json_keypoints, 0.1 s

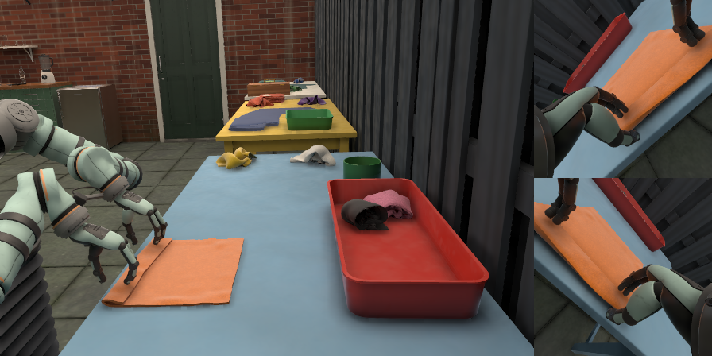R 449 -78 32, 3 0 -100, 100 0 3, 37, tips 13 15 104, 17 64 105, 4 64 105. L 452 85 32, 4 0 -100, -100 1 -4, 36, tips 12 -15 104, 18 -63 105, 3 -63 105. Base. Camera 780 -773 425, -6 96 -29, 100 5 -4
{"right": {"points": [444.9, -78.1, 152.0, 420.5, -77.7, 31.2, 477.0, -77.9, 32.9], "thumb": [12.8, 14.8, 104.2], "index": [17.4, 63.9, 105.2], "middle": [3.6, 63.9, 105.1]}, "left": {"points": [447.9, 84.8, 152.0, 424.6, 85.1, 31.0, 480.4, 84.8, 33.1], "thumb": [12.5, -15.1, 104.4], "index": [17.9, -63.4, 105.3], "middle": [3.5, -63.4, 105.2]}, "base": [0.0, 0.0, 0.000]}

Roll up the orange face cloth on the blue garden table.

{"right": {"points": [444.8, -78.1, 150.3, 420.2, -77.9, 29.5, 476.8, -78.0, 31.2], "thumb": [12.9, 14.6, 104.2], "middle": [3.7, 64.1, 105.0]}, "left": {"points": [449.2, 84.9, 150.3, 425.6, 85.3, 29.3, 481.6, 84.9, 31.4], "thumb": [12.6, -14.8, 104.4], "index": [17.9, -64.0, 105.3]}, "base": [0.1, 0.0, 0.000]}
